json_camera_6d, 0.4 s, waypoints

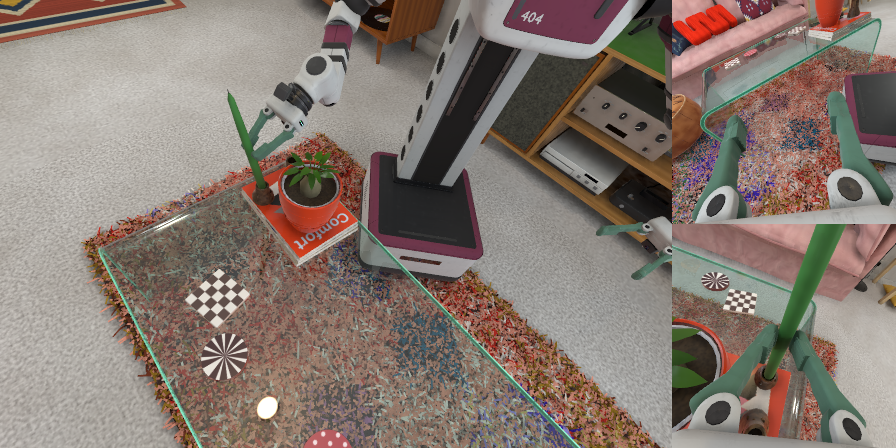R -172 -157 690, -66 75 -1, -72 -63 31, 16. L 643 62 742, -95 30 0, -25 -81 53, 100. Camera 1104, 12 -56 -82
{"right": {"position": [-0.172, -0.157, 0.690], "rotation": [-0.221, -0.211, -0.952, -0.716, -0.627, 0.305], "gripper": 0.016}, "left": {"position": [0.643, 0.062, 0.742], "rotation": [-0.162, -0.509, -0.845, -0.253, -0.806, 0.535], "gripper": 0.100}}

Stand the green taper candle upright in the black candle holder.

{"right": {"position": [-0.159, -0.161, 0.710], "rotation": [-0.117, -0.328, -0.937, -0.720, -0.622, 0.308], "gripper": 0.000}, "left": {"position": [0.644, 0.062, 0.743], "rotation": [-0.161, -0.510, -0.845, -0.253, -0.806, 0.535], "gripper": 0.100}}
